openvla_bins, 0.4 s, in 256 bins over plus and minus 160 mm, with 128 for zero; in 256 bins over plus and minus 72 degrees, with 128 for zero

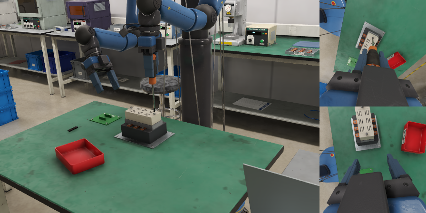R -195 -71 1308, 41 91 -10, -59 18 -78, 76. L -27 -116 1158, 4 93 36, -35 35 -87, 31. Base. Camera 560, -5 -93 -36

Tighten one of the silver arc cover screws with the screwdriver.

128 128 128 128 128 128 206 128 134 129 126 91 113 1 128 128 128
